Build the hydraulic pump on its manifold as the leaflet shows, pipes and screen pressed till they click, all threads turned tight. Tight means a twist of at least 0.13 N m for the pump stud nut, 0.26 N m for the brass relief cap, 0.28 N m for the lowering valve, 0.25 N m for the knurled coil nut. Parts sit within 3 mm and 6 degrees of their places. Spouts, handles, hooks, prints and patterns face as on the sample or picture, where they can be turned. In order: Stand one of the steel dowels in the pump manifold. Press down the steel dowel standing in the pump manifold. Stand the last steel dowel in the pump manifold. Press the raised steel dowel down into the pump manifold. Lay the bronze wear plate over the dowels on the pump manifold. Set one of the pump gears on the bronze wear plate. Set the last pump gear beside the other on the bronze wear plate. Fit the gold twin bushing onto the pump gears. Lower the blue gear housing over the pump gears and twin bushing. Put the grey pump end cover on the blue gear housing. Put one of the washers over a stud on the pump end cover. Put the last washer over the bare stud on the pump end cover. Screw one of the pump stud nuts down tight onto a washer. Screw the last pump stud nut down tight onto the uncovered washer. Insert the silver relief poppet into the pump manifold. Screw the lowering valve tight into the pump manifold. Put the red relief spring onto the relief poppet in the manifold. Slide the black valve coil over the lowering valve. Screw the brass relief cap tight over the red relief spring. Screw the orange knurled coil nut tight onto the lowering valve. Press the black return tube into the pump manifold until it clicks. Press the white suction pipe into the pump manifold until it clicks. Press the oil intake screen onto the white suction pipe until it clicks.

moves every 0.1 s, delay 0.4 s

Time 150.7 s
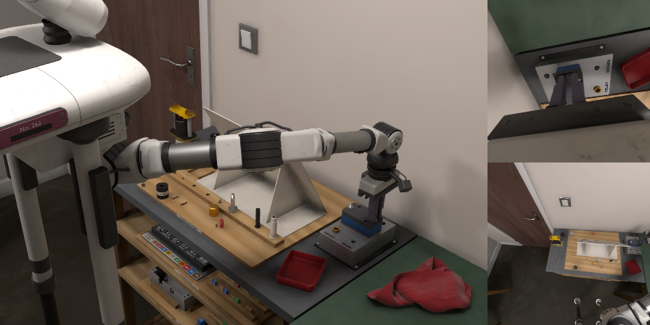C530 R581729576500600500416500446011e504652531

R500501499500552500500
R500501499500541501500
R500501499500527501510
R500501499500513500500
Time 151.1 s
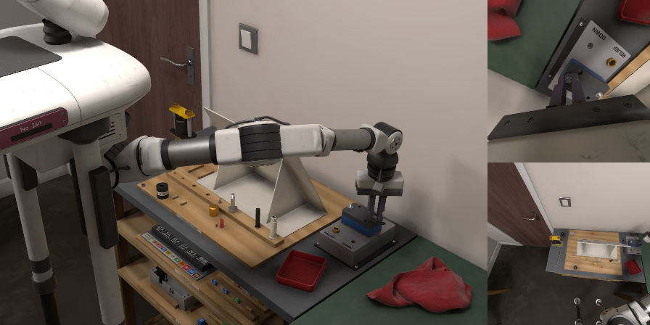C530 R581729576501600500403501525011e504650532

hold
hold
R500500501500496500500
R500499501500482500500
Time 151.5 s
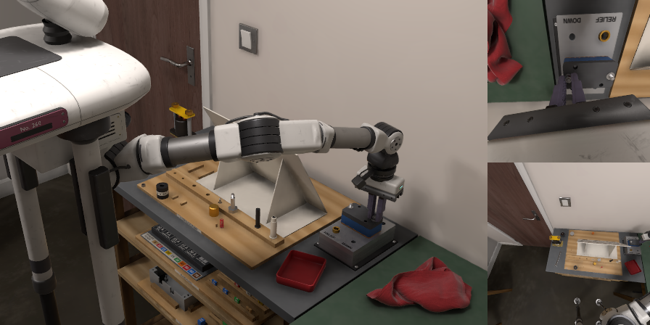C530 R581729576501600500423500564014e503648533

R500499501500466500500
R500500500500454500500
R500500500500447500500
R500500500500445500500
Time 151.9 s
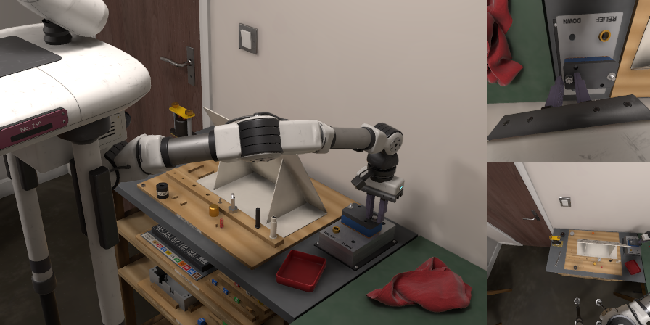C530 R581729576500600500416500554021e504649533

R500500500500445500500
R500500500500445499500
R500500500500445499500
R500500500500445500500
